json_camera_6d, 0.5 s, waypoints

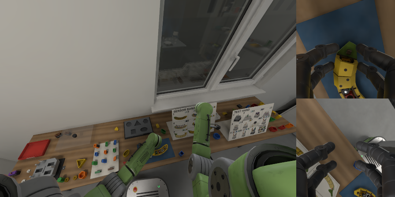R 386 279 693, 24 86 45, -43 51 -74, 32, tips 18 -24 147, 18 24 147, -18 25 146, -18 -24 147. L -2 429 806, -16 66 74, 14 -72 68, 26, tips 19 23 145, 18 -18 145, -18 -26 146, -18 28 147. Base. Camera 923, 0 -69 -73
{"right": {"position": [0.386, 0.279, 0.693], "rotation": [0.867, 0.015, -0.498, -0.435, 0.512, -0.741], "gripper": 0.032, "thumb": [0.018, -0.024, 0.147], "index": [0.018, 0.024, 0.147], "middle": [-0.018, 0.025, 0.146], "ring": [-0.018, -0.024, 0.147]}, "left": {"position": [-0.002, 0.429, 0.806], "rotation": [-0.978, -0.209, -0.027, 0.137, -0.725, 0.676], "gripper": 0.026, "thumb": [0.019, 0.023, 0.145], "index": [0.018, -0.018, 0.145], "middle": [-0.018, -0.026, 0.146], "ring": [-0.018, 0.028, 0.147]}, "base": [0.000, 0.000, 0.000]}

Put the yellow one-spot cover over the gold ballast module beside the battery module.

{"right": {"position": [0.386, 0.279, 0.693], "rotation": [0.867, 0.015, -0.499, -0.435, 0.512, -0.741], "gripper": 0.032, "thumb": [0.018, -0.024, 0.147], "index": [0.018, 0.024, 0.147], "middle": [-0.018, 0.024, 0.146], "ring": [-0.018, -0.024, 0.146]}, "left": {"position": [-0.001, 0.431, 0.807], "rotation": [-0.978, -0.208, -0.026, 0.137, -0.726, 0.674], "gripper": 0.049, "thumb": [0.019, 0.033, 0.146], "index": [0.018, -0.032, 0.147], "middle": [-0.018, -0.033, 0.146], "ring": [-0.018, 0.033, 0.147]}, "base": [0.000, 0.000, 0.000]}
